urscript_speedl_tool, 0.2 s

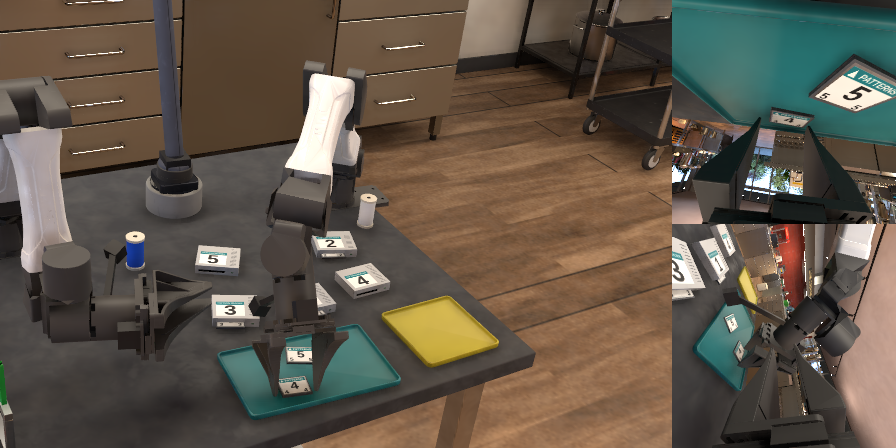R -98 733 1024, 98 -2 20, -2 -100 1, 24. L 37 840 981, 19 78 -59, 95 1 31, 56. Camera 857, 6 51 86, 99 -11 0

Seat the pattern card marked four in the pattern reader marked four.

speedl(in_tool([0.000, 0.000, 0.000, 0.00, 0.00, 0.00]), a=5) # right
rq_move(173) # right
speedl(in_tool([0.000, 0.000, 0.000, 0.00, 0.00, 0.00]), a=5) # left
rq_move(72) # left
